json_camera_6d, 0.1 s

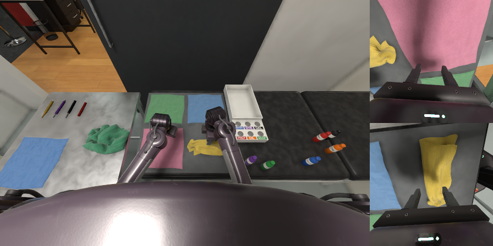R 127 81 725, 0 53 85, -1 85 -53, 56. L -94 61 737, 1 31 95, -96 -28 10, 53. Base. Camera 749, 0 -52 -85
{"right": {"position": [0.127, 0.081, 0.725], "rotation": [1.000, 0.005, -0.006, -0.007, 0.849, -0.529], "gripper": 0.056}, "left": {"position": [-0.094, 0.061, 0.737], "rotation": [-0.296, 0.908, -0.295, -0.955, -0.278, 0.100], "gripper": 0.053}, "base": [0.000, 0.000, 0.000]}

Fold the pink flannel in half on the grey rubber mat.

{"right": {"position": [0.114, 0.082, 0.724], "rotation": [1.000, 0.007, -0.005, -0.008, 0.848, -0.529], "gripper": 0.056}, "left": {"position": [-0.106, 0.061, 0.737], "rotation": [-0.147, 0.943, -0.299, -0.989, -0.138, 0.052], "gripper": 0.055}, "base": [0.000, 0.000, 0.000]}
